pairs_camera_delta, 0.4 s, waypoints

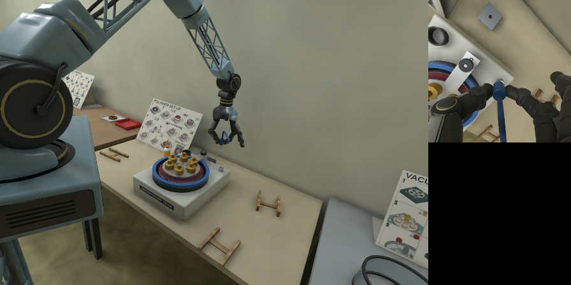R 39 -12 1024, -9 91 41, 99 5 10, 15, tips 0 -21 175, 30 95 176, 0 17 177, -30 96 176. Base. Camera 630, 13 -90 -41

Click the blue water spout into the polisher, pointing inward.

position x=+8 y=+5 z=-28 rotation rx=-3.0 ry=+23.0 rz=+10.6 grip=-14 thumb thumb_x=+0 thumb_y=+20 thumb_z=-8 index index_x=+0 index_y=+0 index_z=+0 middle middle_x=+0 middle_y=-30 middle_z=-14 ring ring_x=+0 ring_y=+0 ring_z=+0 | base forward=+0 left=+0 turn_left=+0.0
